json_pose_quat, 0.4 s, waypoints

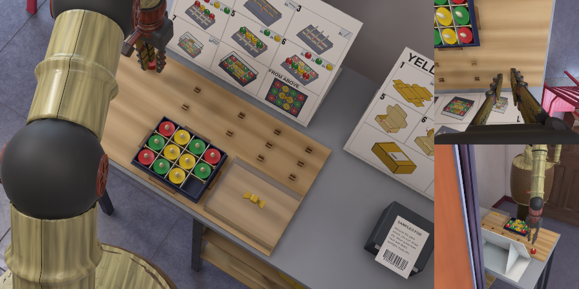R 673 54 84, -1 -1 -100, 34 94 -1, 20. Camera 2 -177 1347, 37 3 -93, 20 -98 5
{"arm": {"position": [0.673, 0.054, 0.084], "rotation": [0.004, -0.173, -0.985, 0.005], "gripper": 0.020}}

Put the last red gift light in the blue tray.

{"arm": {"position": [0.715, 0.073, 0.075], "rotation": [-0.001, -0.173, -0.985, 0.002]}}
